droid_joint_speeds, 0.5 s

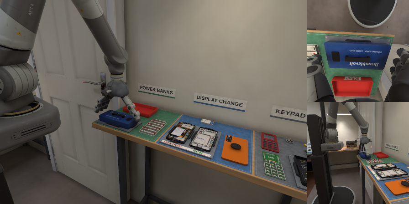R joints 59 20 47 134 -35 41 -103, 420 -98 45, -1 1 -100, -16 99 1, 152, tips 0 -112 162, 30 112 164, 0 111 164, -30 112 164. Torso joints 761. Base. Camera -101 -705 406, 75 56 -35, 61 -79 2

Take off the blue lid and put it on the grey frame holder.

[-0.08, 0.08, -0.09, 0.01, -0.09, -0.08, 0.12, 0.00, 0.000, -0.001, 0.001, 0.000, -0.001, 0.000, 0.000, 0.001, 0.000, 0.000, -0.001, 0.000, 0.000, 0.000, 0.000, 0.000]
